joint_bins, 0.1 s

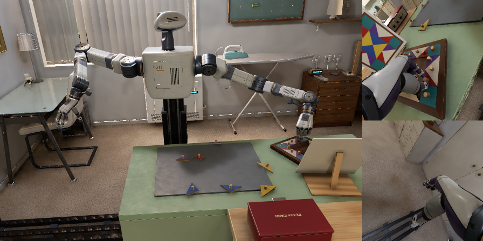R joints 67 119 -84 135 -130 55 -106, 320 -519 1021, 0 0 -100, 77 -64 0, 96, tips 15 -12 123, 21 106 124, 4 106 125, -13 107 122, -28 104 102. L joints -31 58 47 63 98 -79 -78, 289 700 892, 0 -2 -100, -89 46 -1, 1, tips 15 -35 124, 16 -59 126, 6 -43 71, -10 -41 63, -21 -39 57. Torso joints 756. Base. Camera 1745 164 1684, -91 -6 -42, -4 100 -4

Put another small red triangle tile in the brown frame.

128 128 128 128 128 128 128 255 128 128 128 128 128 128 128 128 128 128 128 128 128 128 128 128 128 128 128 128 128 128 11 128 130 128 128 126 128 128 128 128 128 128 128 128 128 128 128 128 128 128
